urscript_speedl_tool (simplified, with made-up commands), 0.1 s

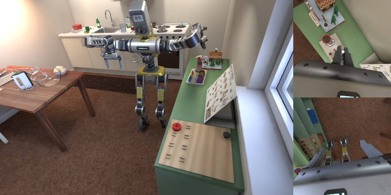R -308 525 1167, 0 100 0, -95 0 32, 110. L 461 529 1417, 43 88 18, 40 0 -92, 9. Base. Camera 831, -6 59 81, 100 10 0

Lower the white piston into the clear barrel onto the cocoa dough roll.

right: speedl(in_tool([0.000, 0.000, 0.000, 0.00, 0.00, 0.00]), a=5)
right: rq_move(0)
left: speedl(in_tool([0.030, -0.053, 0.018, 0.34, 0.00, -0.64]), a=5)
left: rq_move(239)
set_base([0.000, 0.000, 0.00])
